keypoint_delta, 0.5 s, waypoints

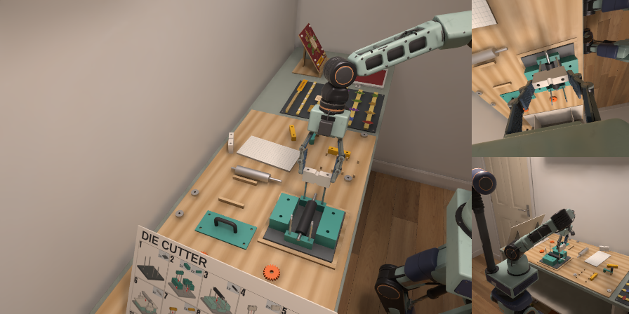R 207 657 688, -11 97 -24, 91 0 -42, 79. Base. Camera 1657, -3 65 76, 100 4 0

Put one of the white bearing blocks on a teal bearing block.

R501520499507500499489500505 B500500500
